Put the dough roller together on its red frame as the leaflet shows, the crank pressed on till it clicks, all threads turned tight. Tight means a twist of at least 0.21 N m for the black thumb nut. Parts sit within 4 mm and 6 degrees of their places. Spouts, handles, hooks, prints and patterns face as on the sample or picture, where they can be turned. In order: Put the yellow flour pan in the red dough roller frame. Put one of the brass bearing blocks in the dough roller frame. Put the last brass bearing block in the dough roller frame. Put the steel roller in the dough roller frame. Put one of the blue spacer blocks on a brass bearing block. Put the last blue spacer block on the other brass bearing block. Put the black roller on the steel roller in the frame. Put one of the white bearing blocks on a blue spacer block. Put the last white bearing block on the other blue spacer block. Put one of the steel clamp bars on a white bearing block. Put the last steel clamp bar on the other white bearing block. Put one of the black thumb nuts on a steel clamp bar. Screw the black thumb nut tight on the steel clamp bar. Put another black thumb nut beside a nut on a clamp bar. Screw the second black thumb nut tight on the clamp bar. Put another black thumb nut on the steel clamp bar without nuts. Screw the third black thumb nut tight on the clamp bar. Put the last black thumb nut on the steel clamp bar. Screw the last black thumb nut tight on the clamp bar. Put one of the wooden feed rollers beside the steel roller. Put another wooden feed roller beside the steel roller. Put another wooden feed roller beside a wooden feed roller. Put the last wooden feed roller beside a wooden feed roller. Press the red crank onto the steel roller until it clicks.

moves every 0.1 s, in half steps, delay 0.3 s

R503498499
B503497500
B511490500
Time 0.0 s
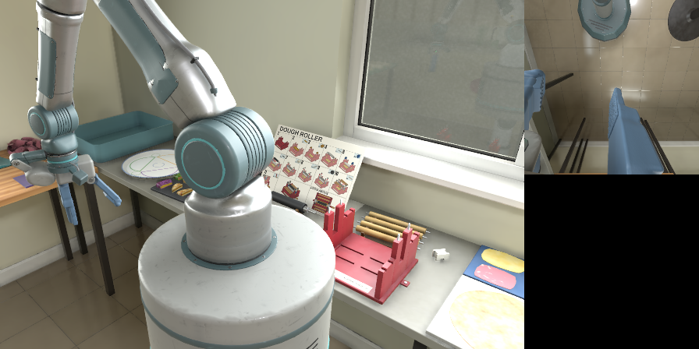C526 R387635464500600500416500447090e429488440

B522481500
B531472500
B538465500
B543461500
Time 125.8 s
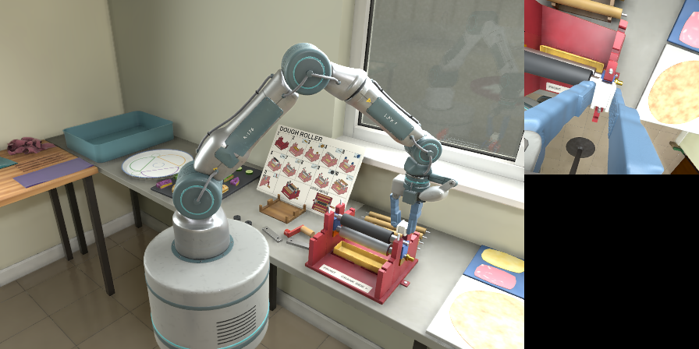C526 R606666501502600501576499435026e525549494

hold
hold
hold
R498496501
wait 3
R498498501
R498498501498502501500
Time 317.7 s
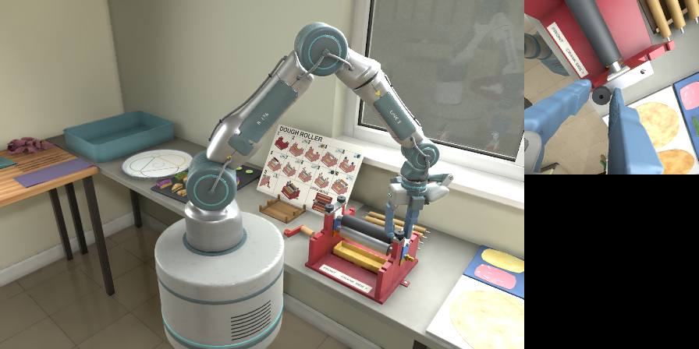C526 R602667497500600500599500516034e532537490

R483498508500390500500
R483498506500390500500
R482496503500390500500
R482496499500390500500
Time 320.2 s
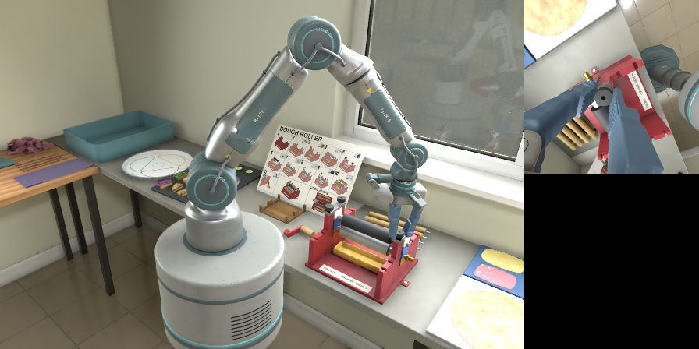C526 R595667496500600500400500502025e528534489

R505498509500612500500
R507498507499612499500
R506498505498612499500
R508498501500610500500
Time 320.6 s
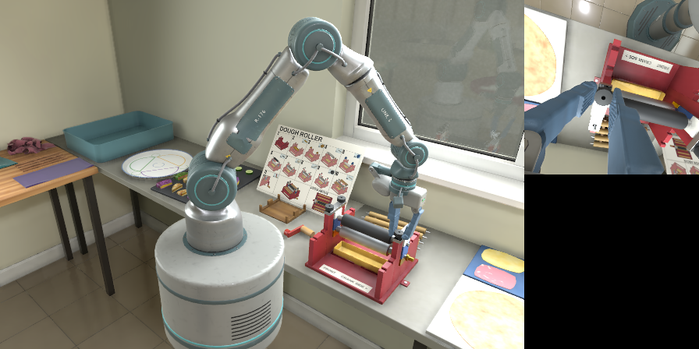C526 R596667498500600500432500574025e528534490

R508498500500610500500
R508498498498610500500
R507498494498610500500
R506498493500610500500
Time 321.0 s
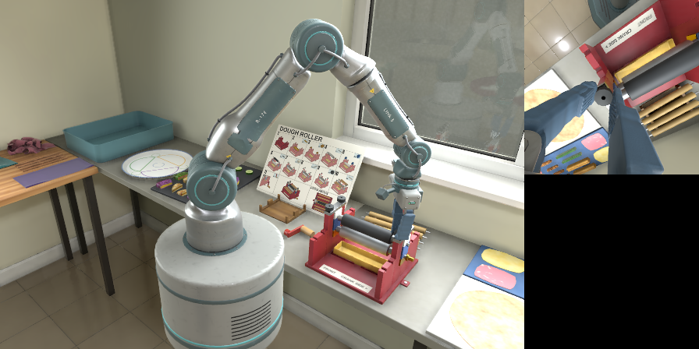C526 R598667499500600501510499600024e530535491

R503498490500610500500
R502498489499610501500
R500498488499610502500
R498498489499608502500
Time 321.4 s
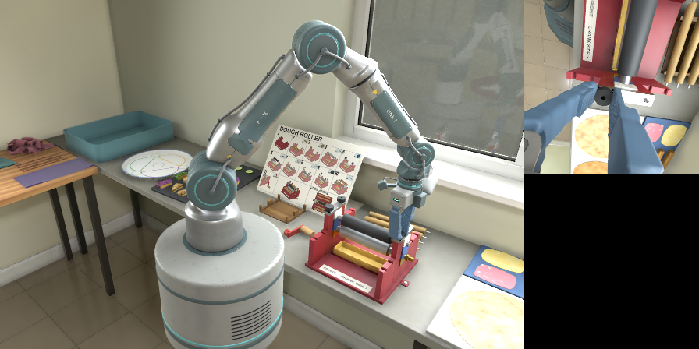C526 R600667498501600501580499560024e531536490

R496498487500608500500
R493498489500610500500
R491498490501610502500
R488498491501606502500
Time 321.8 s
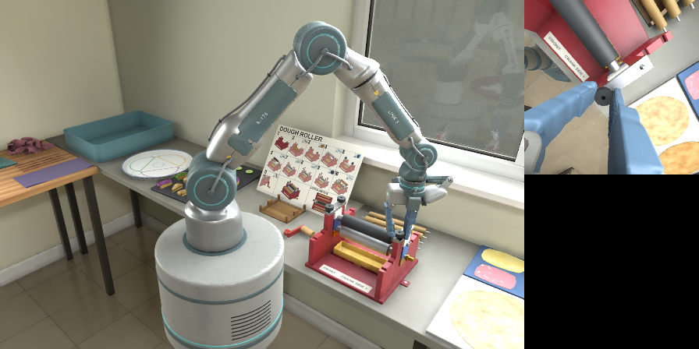C526 R601667496501600500598499482025e531536489

R489498493501594502500
R488498496502576501500
R492498498502544501500
hold
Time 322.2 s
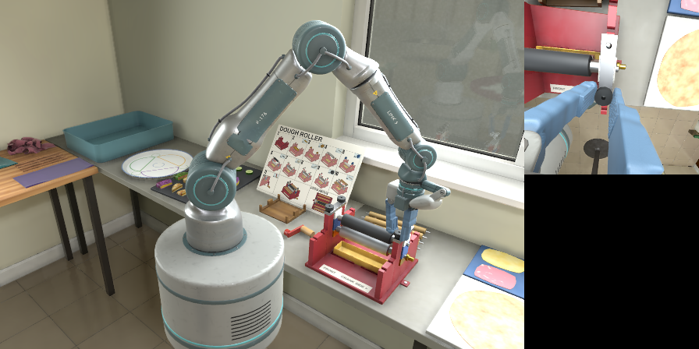C526 R600667493501600500555499417025e531536488

hold
hold
R496498501500500500510
R496498501500500500509
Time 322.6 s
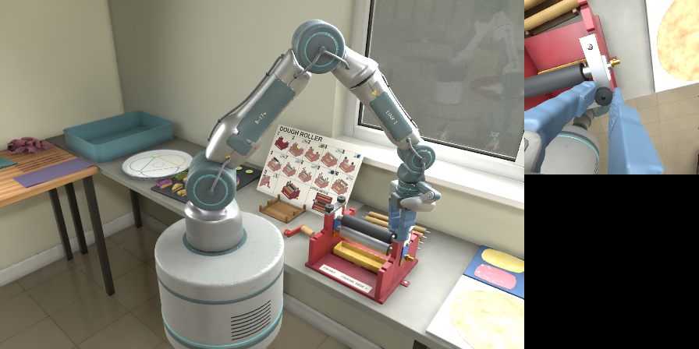C526 R599667493501600500530500405025e530535488

hold
hold
hold
hold
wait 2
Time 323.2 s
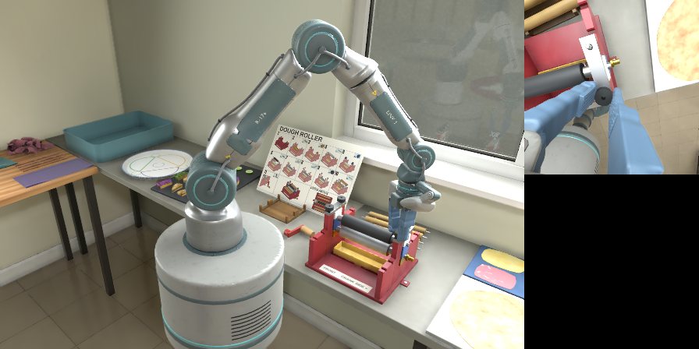C526 R599667493501600500530500405025e530535488

R500498500500482500500
R505498497500454500500
R509498499500426500500
R511496505500404500500
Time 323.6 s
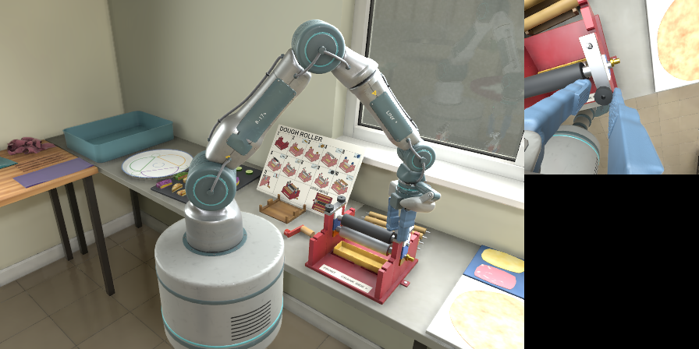C526 R599667493501600500532500405034e530535488

R509496511500394500500
R505498514501390499500
R502498515502390499500
R499496517500390500500
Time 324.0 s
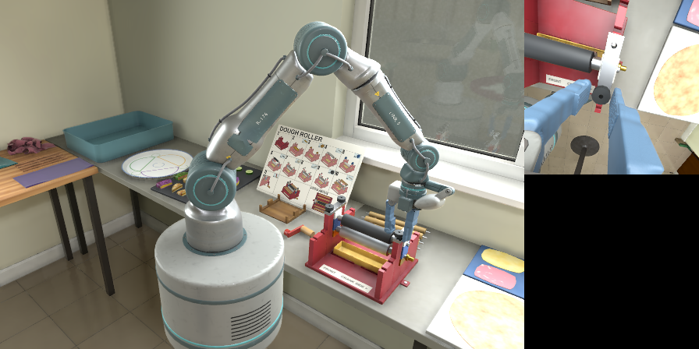C526 R601667493500600500580500440034e531536488

R496498517500390500500
R493498515500390500500
R488496513501390498500
R486496513501390498500
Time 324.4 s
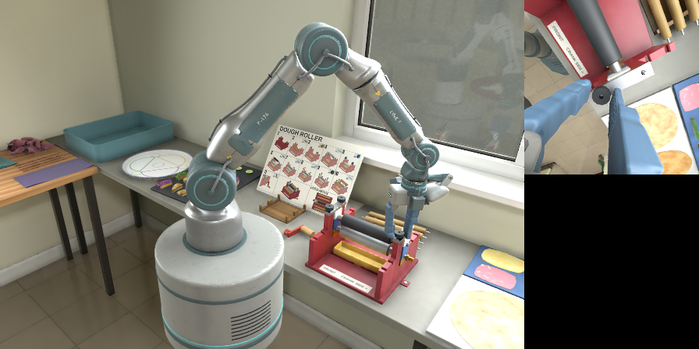C526 R602667497500600500598500519034e532537489

R484498510500390500500
R483498508500390500500
R482498504500390500500
R482496500500390500500
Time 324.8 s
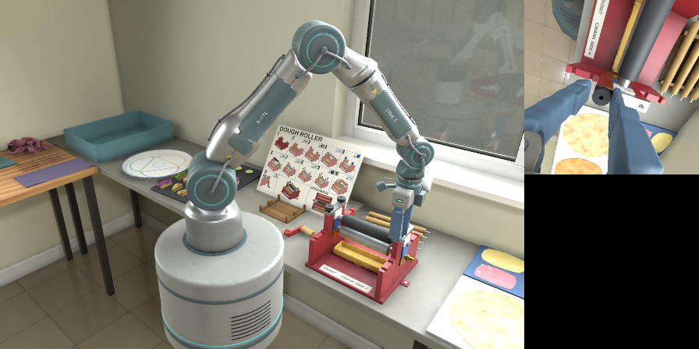C526 R600667500501600500552499585034e531536491

R482496496500390500500
R483498493500390500500
R485500489500390500500
R488498489500390500500
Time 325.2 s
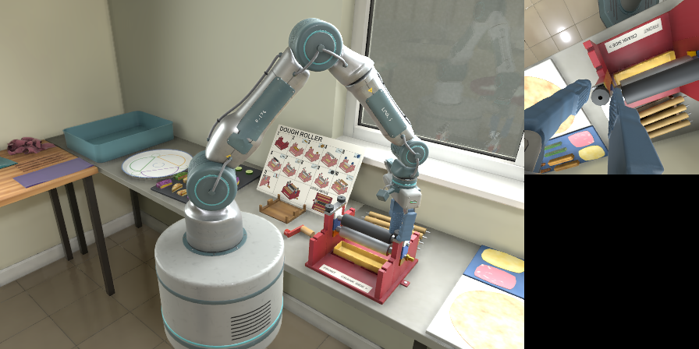C526 R596667500501600500472500596034e529535491

R490496487500390500500
R493496485500390500500
R497498486500400500500
R500498488498414500500
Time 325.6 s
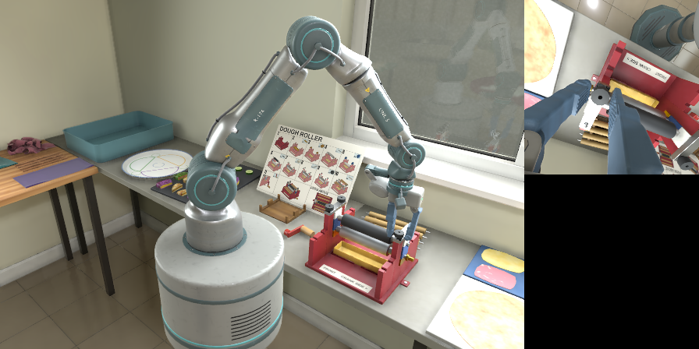C526 R594667498501600501410500544034e528534490

R502498492498440500481
R500498498500472500500
hold
hold
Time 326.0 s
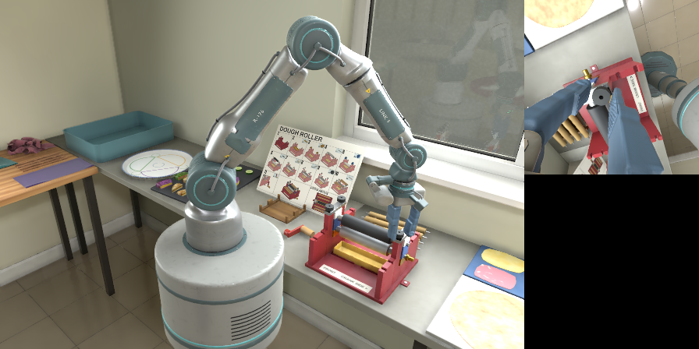C526 R594667495500600500403500476034e528533489

hold
hold
hold
hold
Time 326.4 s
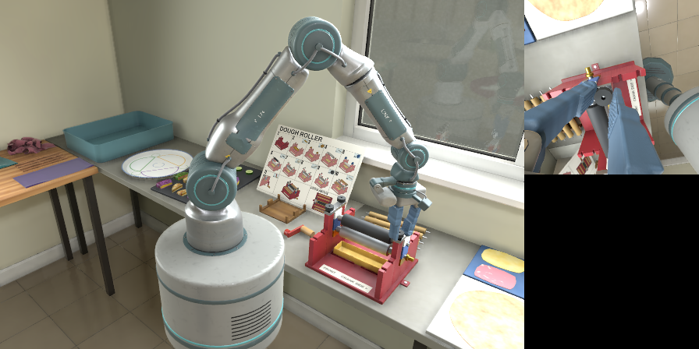C526 R595667495500600500405500469025e528534489

R492498504500532500500
R494498506500566500500
R496498509500590500500
R497498512500604500500
R499498512500610500500
R501498510500612500500
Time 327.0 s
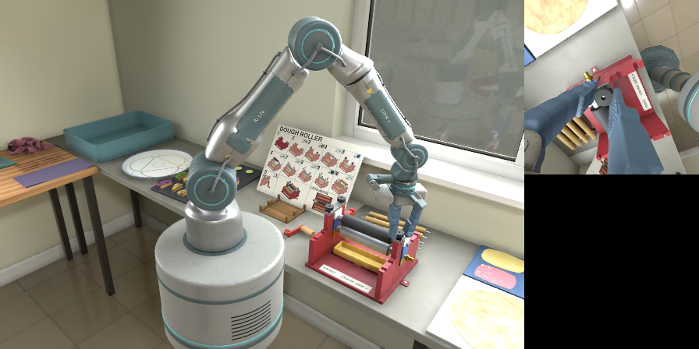C526 R595667496500600500400500500025e528534489

R505498509500612500500
R506496508500614500500
R506496505500614500500
R507496503500610500500
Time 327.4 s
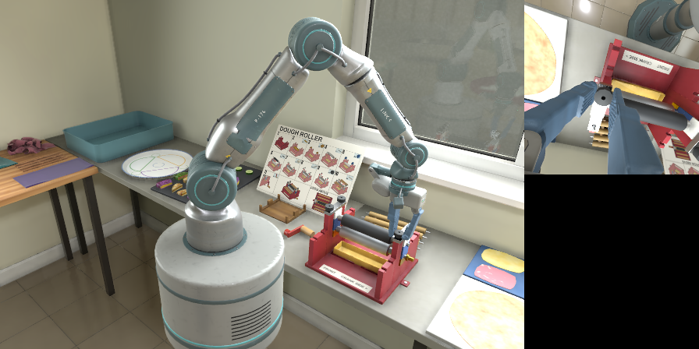C526 R596667498500600501431500573025e528534490

R508496500500610500500
R508496498500610500500
R507496495500610500500
R506496493500610500500
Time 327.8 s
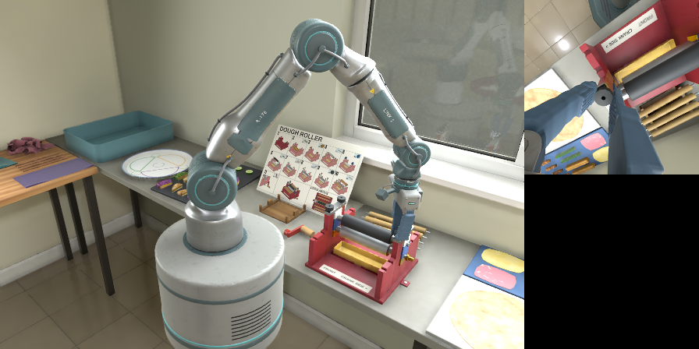C526 R598667499501600501508499600025e530535491

R503496491500612500500
R503496489500612500500
R500496488500610500500
R498496489500610500500
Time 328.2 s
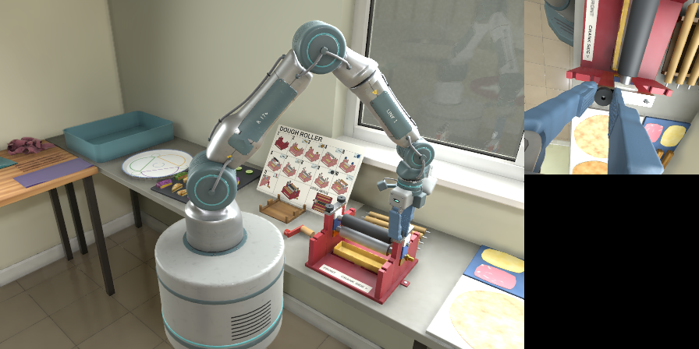C526 R600667498501600500573499569024e531536490

R496498487500610502500
R493498489500610502500
R491496490500610500500
R488498491500608500500
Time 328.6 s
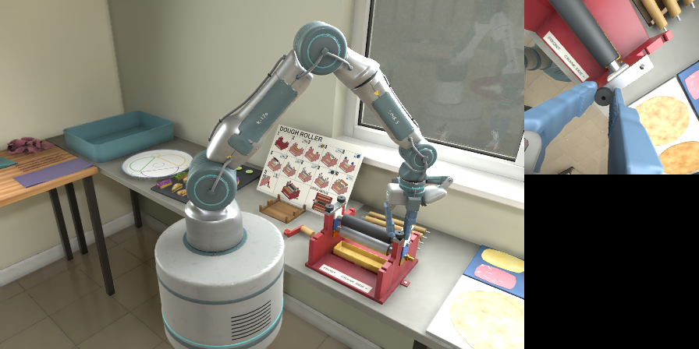C526 R601667496501600500598499481025e531536489

R488498495500594500500
R488498496500576500500
R492498498502544501500
hold
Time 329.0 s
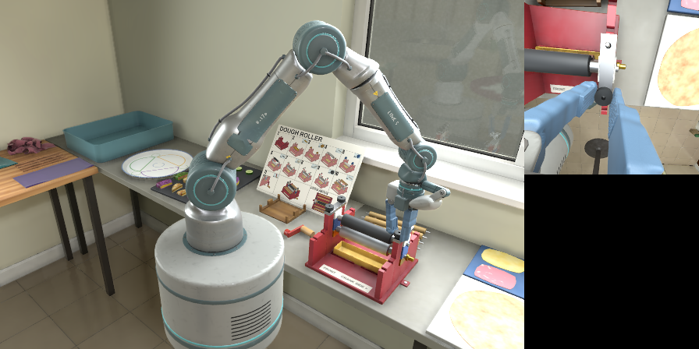C526 R599667493501600500554499416025e531536488

hold
R496498501500500500510
R496498501500500500509
hold
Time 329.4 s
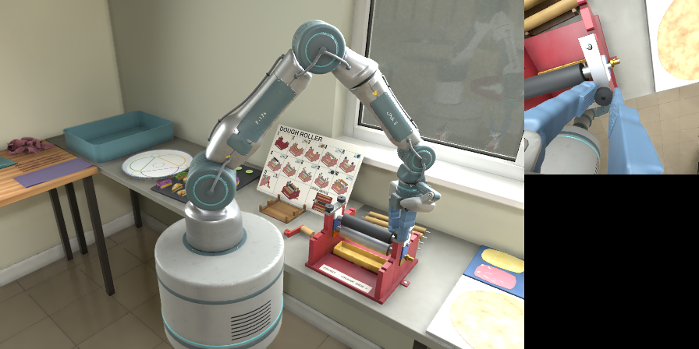C526 R599667493500600500530500405025e530535488

hold
R498496499502494501500
R503496499500466500500
R509498499501436498500
R511498505501408498500
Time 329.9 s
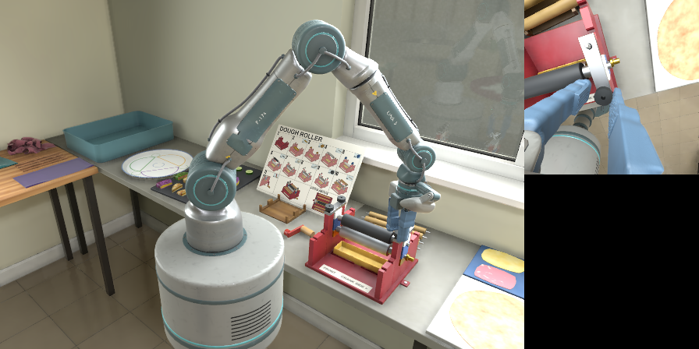C526 R599667493500600500530500404034e530535488

R510496511500390500500
R506496514500384500500
R503498515500382500500
R500498517499382498500
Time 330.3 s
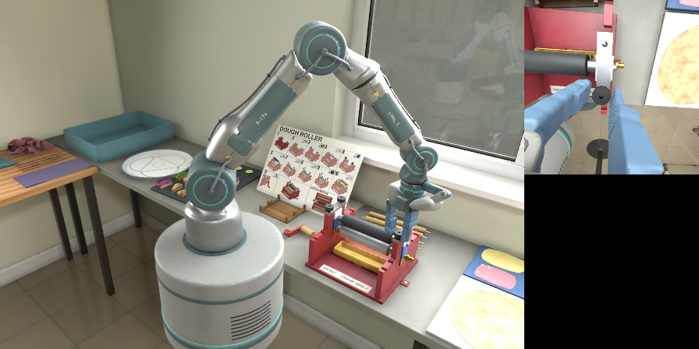C526 R600667493501600501568500426034e531536488

R497498519500382498500
R491498517500382500500
R487496515500382500500
R486496513500382500500
